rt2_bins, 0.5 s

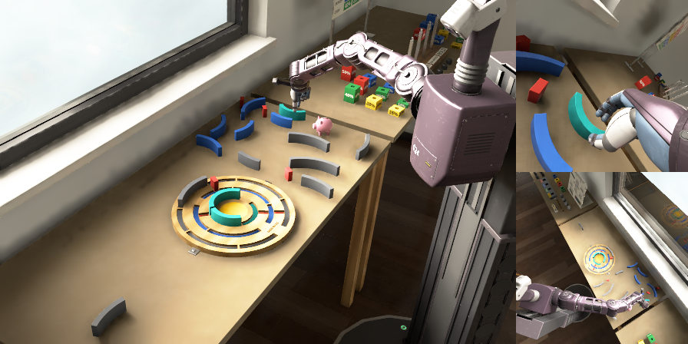R 195 -748 854, 1 0 -100, -42 -91 0, 28, tips 12 19 104, 20 60 106, 6 60 105, -9 33 55, -18 32 50. Base. Camera 798 1035 1847, -21 -80 -56, -97 23 3

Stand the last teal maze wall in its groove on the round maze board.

0 129 129 128 128 128 128 165 128 128 128 128 128 128 128 128 128 128 128 128 128 128 128 128 128 128
